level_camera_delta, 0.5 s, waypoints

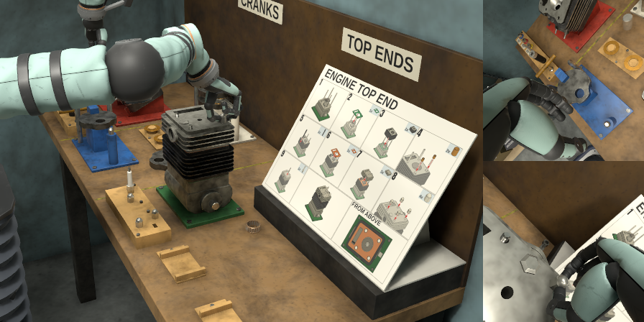R -28 484 1175, -1 100 -1, 90 2 44, 3, tips 14 27 90, 15 50 91, 6 37 56. L -329 430 1402, 18 91 -38, 42 -42 -80, 32, tips 13 -16 105, 20 -61 105, 5 -62 105. Base. Camera 1477, 1 44 90, 100 -2 0

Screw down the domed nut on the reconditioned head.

R498500500499617497497t501507497i501494497m500501497 L500500501500500500501t500500500i500500500m500500500 B500500500
